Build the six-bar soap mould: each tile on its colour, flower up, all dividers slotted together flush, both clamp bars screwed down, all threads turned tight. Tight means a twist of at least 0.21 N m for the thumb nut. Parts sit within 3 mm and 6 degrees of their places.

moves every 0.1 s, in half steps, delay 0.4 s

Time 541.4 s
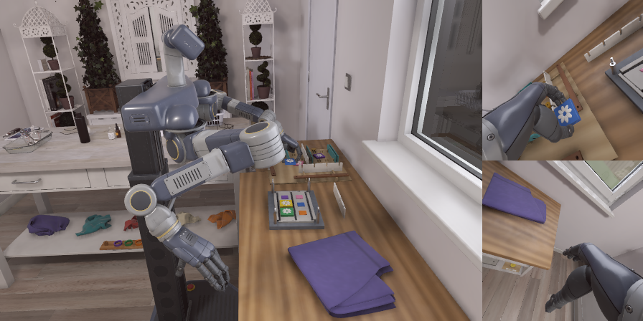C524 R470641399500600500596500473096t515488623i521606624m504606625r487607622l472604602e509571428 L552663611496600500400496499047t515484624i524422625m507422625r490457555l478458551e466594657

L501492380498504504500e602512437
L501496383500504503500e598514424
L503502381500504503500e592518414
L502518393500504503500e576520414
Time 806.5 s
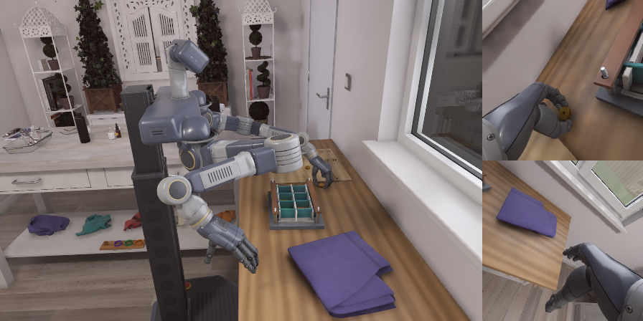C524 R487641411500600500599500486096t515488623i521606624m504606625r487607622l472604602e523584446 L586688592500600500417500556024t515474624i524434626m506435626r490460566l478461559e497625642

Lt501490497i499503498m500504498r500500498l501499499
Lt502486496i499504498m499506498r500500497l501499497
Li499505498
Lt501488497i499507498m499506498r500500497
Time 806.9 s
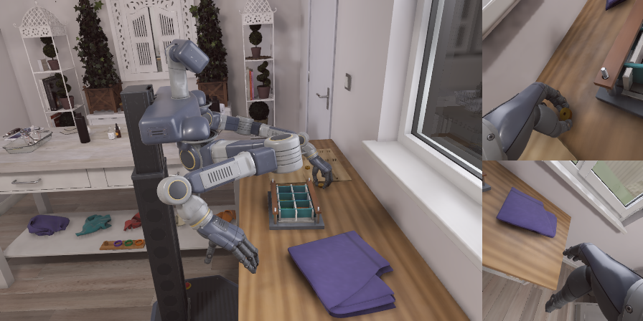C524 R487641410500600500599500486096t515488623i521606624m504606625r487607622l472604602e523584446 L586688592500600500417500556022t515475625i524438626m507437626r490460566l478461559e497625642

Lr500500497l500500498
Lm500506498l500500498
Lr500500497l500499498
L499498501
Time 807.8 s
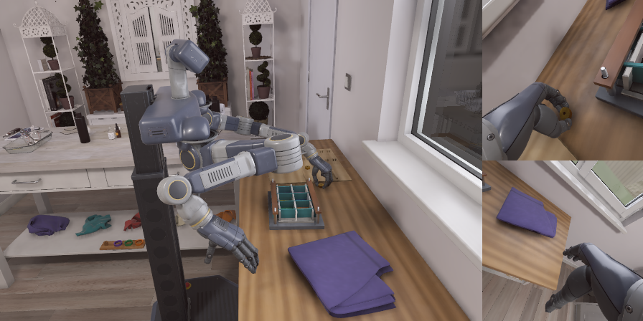C524 R487641411500600500599500486096t515488623i521606624m504606625r487607622l472604602e523584446 L586688592500600500417500557019t515472624i524437625m506438625r490460559l478459554e497625642

L477404472500496500500e502446517
L457408447500494500500r499498499e504440516
L440430428500492500500
L428458414500492500500
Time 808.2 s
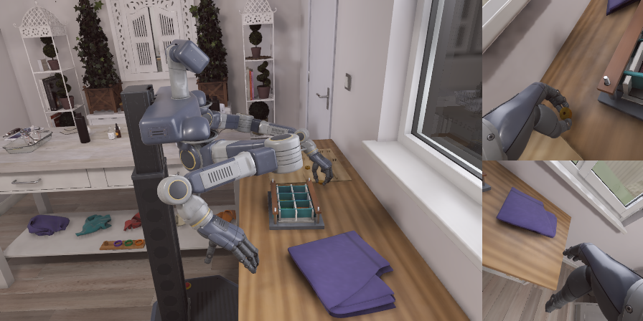C524 R487641411500600500599500486096t515488623i521606624m504606625r487607622l472604602e523584446 L586682592500600500417500556020t515472624i524437625m506438625r490459557l478459552e497621644

L422478406500492503500
L421486401499492501500
L422488403499490501500e534488469
L420490403499490501500e543488455
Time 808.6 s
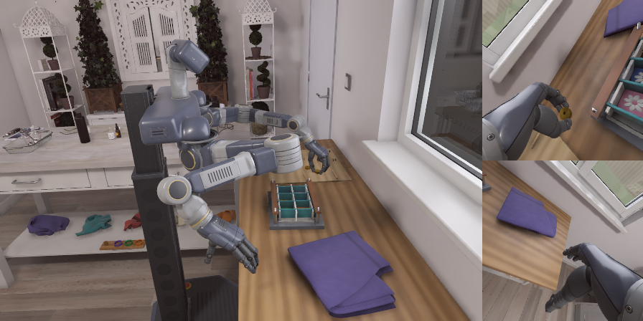C524 R487641411500600500599500486096t515488623i521606624m504606625r487607622l472604602e523584446 L578663581501600500415501553020t515472624i524437625m506438625r490457556l478458551e497610648

L420490403500490500500e549494444
L421490404500492500500e553496430
L422488403499492501500
L421488404499490501500
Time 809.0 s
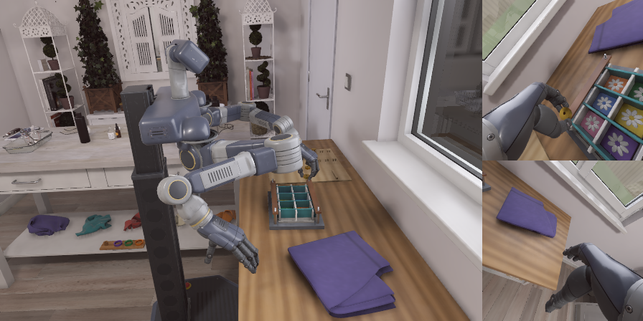C524 R487641410500600500599500486096t515488623i521606624m504606625r487607622l472604602e524584446 L561659560500600500412500547020t515472624i524437625m506438625r490457556l478458551e502607643

L421492404501490501500
L428500412500492500500e538500387
L438510426499494501500e523502401
L456522451499496501500
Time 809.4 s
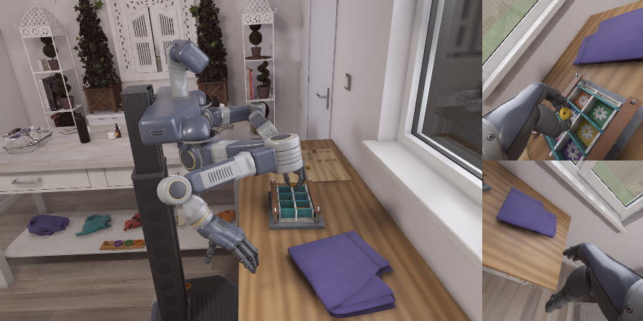C524 R487641410500600500599500486096t515488623i521606624m504606625r487607622l472604602e524584446 L543657538500600500409500541019t515472624i524437625m506438625r490457556l478458551e514606628

L472530472500498500500
L488522490
L496510498
hold
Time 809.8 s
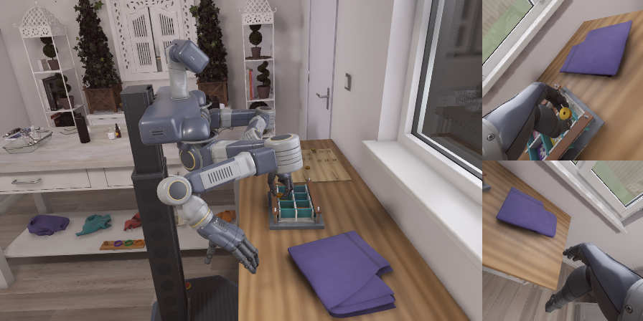C524 R487641410500600500599500486096t515488623i521606624m504606625r487607622l472604602e524584446 L528657518500600500406500535019t515472624i524437625m506438625r490457556l478458551e522606605

hold
hold
hold
hold
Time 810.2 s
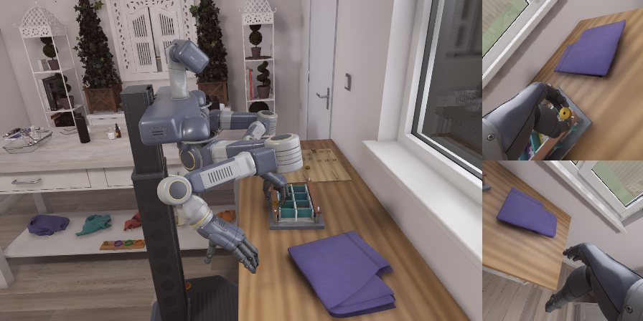C524 R487641411500600500599500486096t515488623i521606624m504606625r487607622l472604602e524584447 L525662514500600500406500534019t515472624i524437625m506438625r490457556l478458551e522609599

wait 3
L497502503
L498506504499498499500
L498508504
L498508504
L497506503
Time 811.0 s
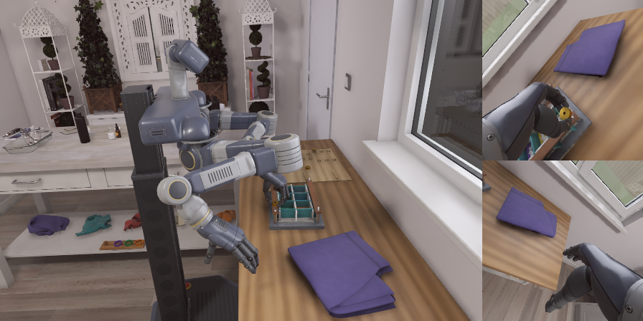C524 R487641410500600500599500486096t515488623i521606624m504606625r487607622l472604602e524584446 L524663514500600500406500535019t515472624i524437625m506438625r490457556l478458551e522610599

L497504503
L497504503
L499506501
L499506501
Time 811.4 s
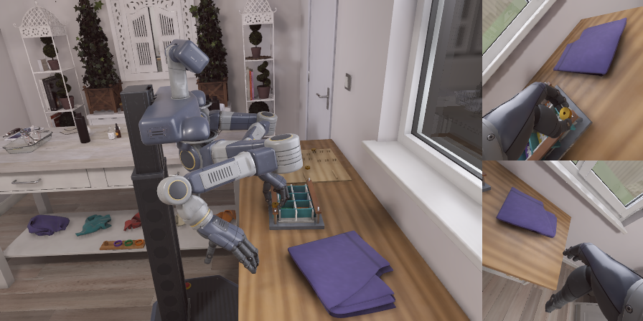C524 R487641410500600500599500486096t515488623i521606624m504606625r487607622l472604602e524584446 L525664515500600500406500534019t515472624i524437625m506438625r490457556l478458551e522611600

L497508500
L499510501
L499508501
L499506501
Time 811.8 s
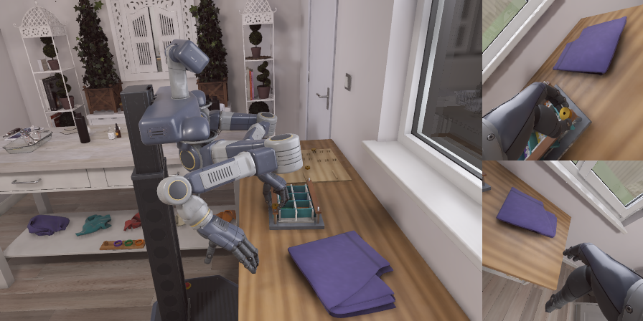C524 R487641410500600500599500486096t515488623i521606624m504606625r487607622l472604602e524584446 L525666515500600500406500534019t515472624i524437625m506438625r490457556l478458551e522612600

hold
hold
hold
hold
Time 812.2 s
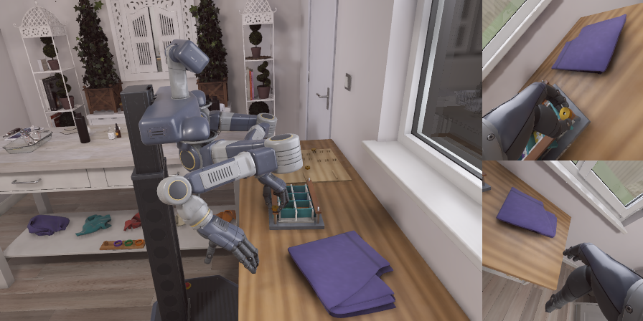C524 R487641410500600500599500486096t515488623i521606624m504606625r487607622l472604602e524584446 L524668515500600500406500534020t515472624i524437625m506439625r490457556l478458551e522613600

hold
L497502503499520496500t500482495i498510497m500508497r500500501e499490520
L497502503497544494500t501477493i498513496m500510496
L497502503497570497500t501476493e490476569
L497502503499590499500
L497502503499586499500t502478493r500500499e487454557
L497502503500572500500t501480494i497512496m500509496e494440529
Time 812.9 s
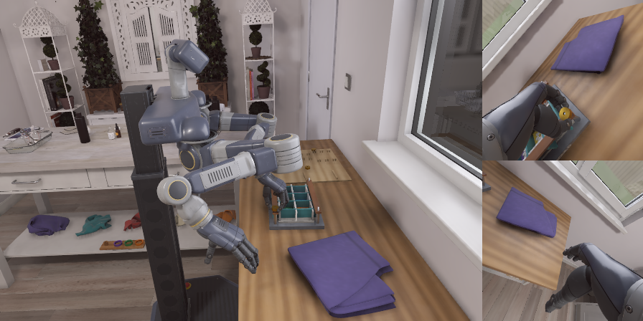C524 R487641410500600500599500486096t515488623i521606624m504606625r487607622l472604602e524584446 L524668515502600499410502544019t515472624i524437625m506439625r490457556l478458551e521611604

Re501500501 L497502503500564500500t501483495i498511497m500508497e497442514
L497502503499560501500t501484495
L497502503499558501500i498510496m500507497
L497502503499556499500t501485496i498510497e500530500
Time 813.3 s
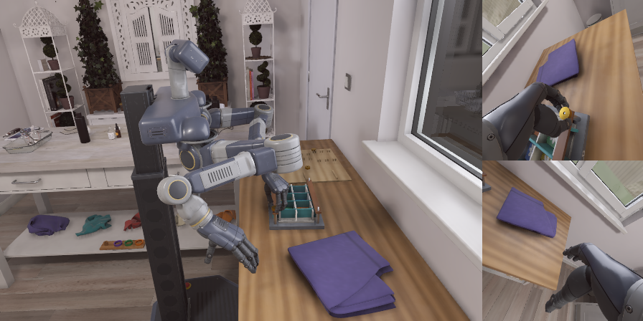C524 R487641411500600500599500486096t515488623i521606624m504606625r487607622l472604602e524584446 L524668515502600497445503583018t515471624i524437626m506439625r490457556l478458551e520604615

L497502503499558499500t501486496i498509497e500544497
L497502503500568500500t501484495i499510497
L497502503500580500500t501483495i498511496m499508497e508556461
L497502503500588500500
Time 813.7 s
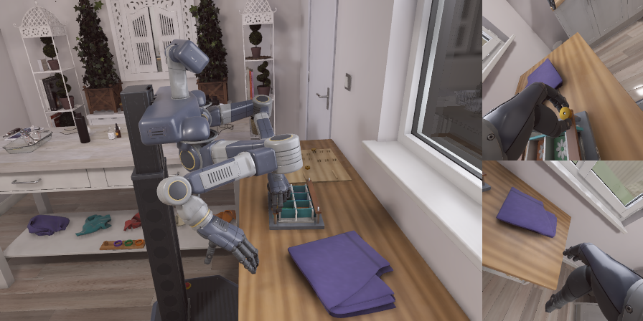C524 R487641410500600500599500486096t515488623i521606624m504606625r487607622l472604602e524584446 L524668514500600497487503599019t515472624i524437626m507439625r490457556l478458551e519597617

L497502503500596500500t501482495i498512496m499509497e517522417
L497502503501602501500t501480494i498513496m500510496
L497500503501604501500t501479494i498514496
L496502504500604500500e504488380
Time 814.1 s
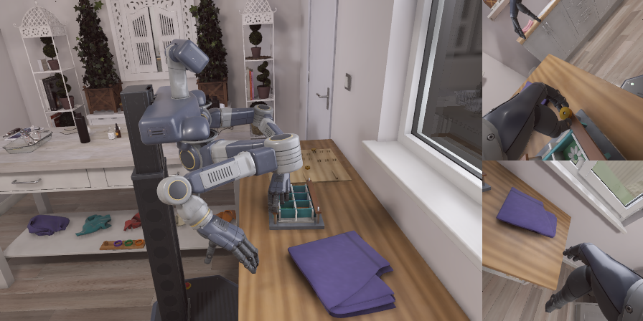C524 R487641410500600500599500486096t515488623i521606624m504606625r487607622l472604602e524584446 L524668514499600497537503593019t515471624i524437626m507438625r490457556l478458551e520607613

L497502506500606500500t502480494i498513496m499510496
L497500506501606499500
L498500504501604499500t502483495i499511497m499508497e478480393
L498500504501580499500t502484495i499510496
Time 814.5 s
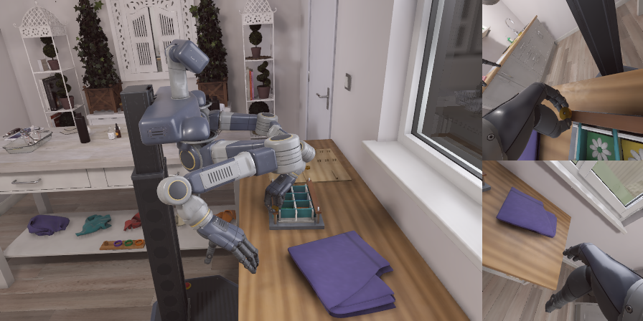C524 R487641410500600500599500486096t515488623i521606624m504606625r487607622l472604602e524584446 L524668514497600498590503543019t515471624i523437626m507438625r490457556l478458551e523611593

L498500504501538499500i499510497
Lt501485496i498509497m500506498
hold
Lt502483495i498510497m500507497
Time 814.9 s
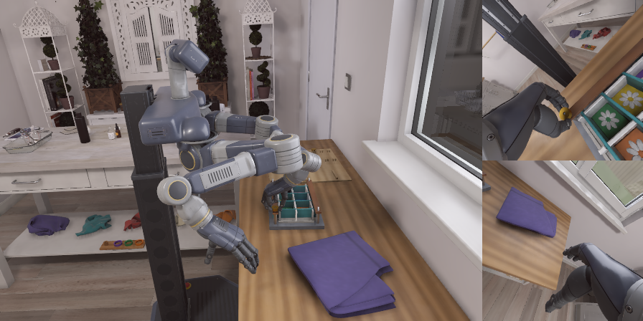C524 R487641410500600500599500486096t515488623i521606624m504606625r487607622l472604602e524584446 L524668515496600500594503465019t515472624i523437626m506439625r490457556l478458551e520606570

L499498501500500500500
hold
hold
hold
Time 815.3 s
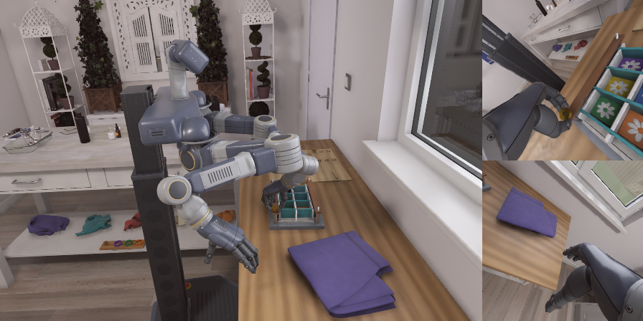C524 R487641410500600500599500486096t515488623i521606624m504606625r487607622l472604602e524584447 L524668515497600501587503450019t514472624i523438626m506439626r490457556l478458551e519606566

L498500504501488499500t501490497i499506498m500504498
L501500504503470500500t500498500i500501500m500501500
L501502504501438501500t500501500i500499500m500499500
L500502506500406500500t501502500i500497500m500498500e521516586
L500502506499390499500t501504500i500496500m500497500
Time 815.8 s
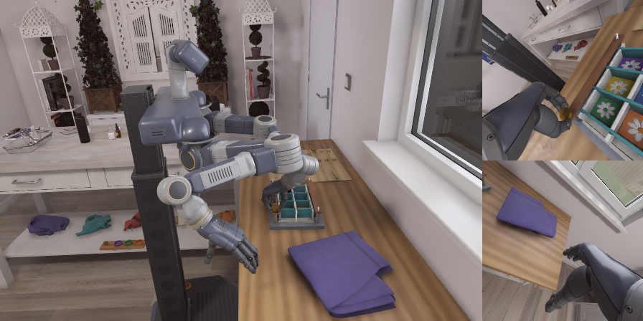C524 R487641410500600500599500486096t515488623i521606624m504606625r487607622l472604602e524584447 L524668515497600502587503451019t515472624i523438626m506439626r490457556l478458551e519606566

L498498504499386499500t501505500i500493500m500493499r500501501l500501501e509516629
L497498500499386499500t501502500m500494499r500501502
L497498500497386500500m500496498r500502506l501502505e487510623
L496496501497390500500i500499500m500499500r500501504l501501504
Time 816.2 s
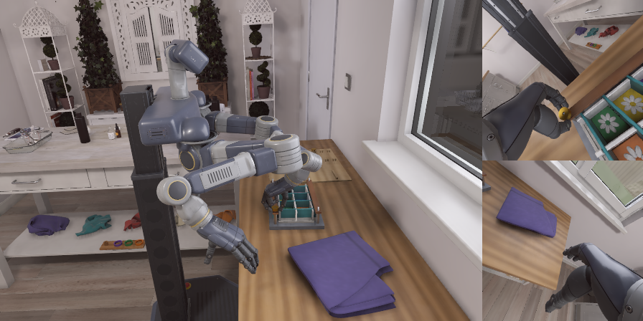C524 R487641410500600500599500486096t515488623i521606624m504606625r487607622l472604602e524584447 L524668515496600501600504492023t514474624i523436626m506436626r490457556l478458551e522608576

L496496501497396500500m500501500r500503504l501501506e482474590
L494496500497416500500r500502503e489452559
L496498501497436500500r500501503l501501504e496436528
L497500500499446499500l500500502
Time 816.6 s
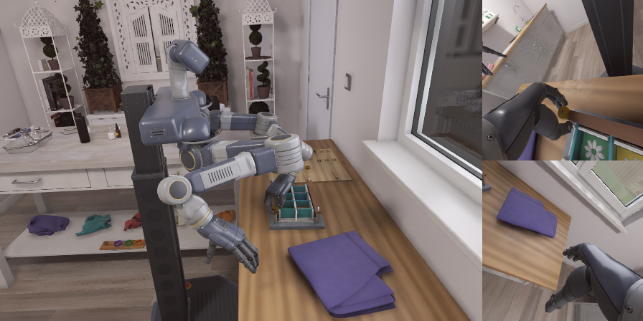C524 R487641410500600500599500486096t515488623i521606624m504606625r487607622l472604602e524584446 L525669515498600498571502570033t515477624i523429626m506428625r490459558l478459552e522611604

L499498501500448500500r500500502l500500501
L496498501499450501500r500499501e501420477
L496498501499452501500r500499501
L496498501499456501500r500499501e500462476
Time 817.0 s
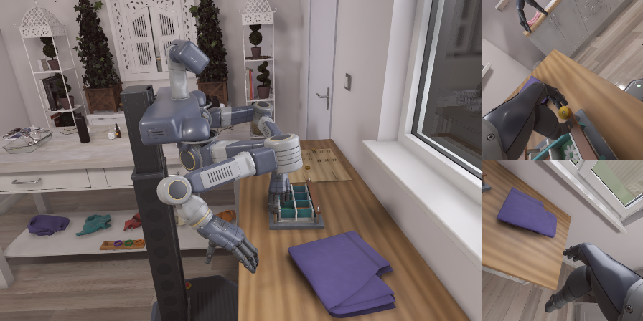C524 R487641410500600500599500486096t515488623i521606624m504606625r487607622l472604602e523584446 L524668515500600497514503599033t515477624i523429626m506429625r490461563l479461558e519601617

L496500501500456500500
L499500501500456500500
L500498500499446499500
L500498500499424499500e515556462
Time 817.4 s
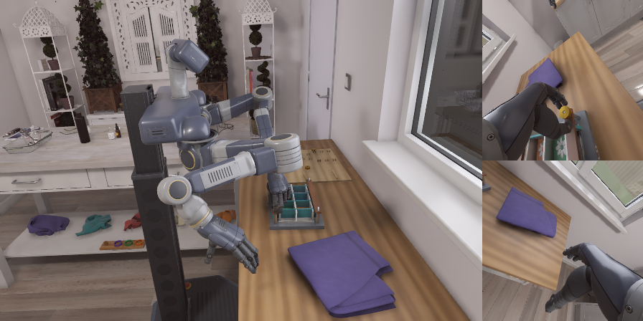C524 R487641410500600500599500486096t515488623i521606624m504606625r487607622l472604602e524584446 L524668515501600497477503597033t515477624i523429626m506429625r490460565l478461559e519585613

L499498499499406499500e519546429
L497498500500396500500
L497500500501390499500e510540383
L499500501501388499500
